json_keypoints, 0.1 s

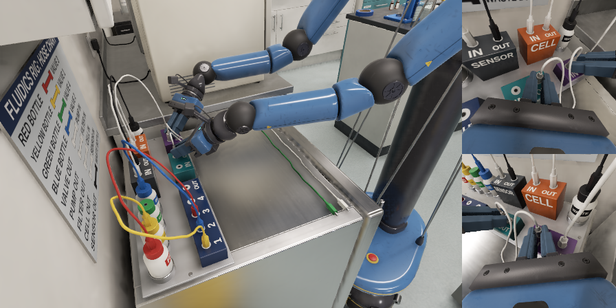R 756 -174 63, 68 48 -55, 58 -82 0, 13. L 755 -70 64, 69 -47 -55, -57 -82 -2, 13. Base. Camera 795 562 517, -23 -75 -62, -94 34 -7
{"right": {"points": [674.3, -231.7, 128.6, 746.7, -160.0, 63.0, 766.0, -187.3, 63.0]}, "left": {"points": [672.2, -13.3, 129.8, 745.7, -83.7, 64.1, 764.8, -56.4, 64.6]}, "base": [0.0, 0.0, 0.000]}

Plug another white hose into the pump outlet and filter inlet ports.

{"right": {"points": [675.6, -232.0, 130.0, 742.0, -154.4, 62.6, 769.9, -193.9, 62.0]}, "left": {"points": [673.5, -14.1, 131.4, 741.2, -89.9, 63.3, 768.5, -51.2, 63.9]}, "base": [0.1, 0.1, 0.000]}
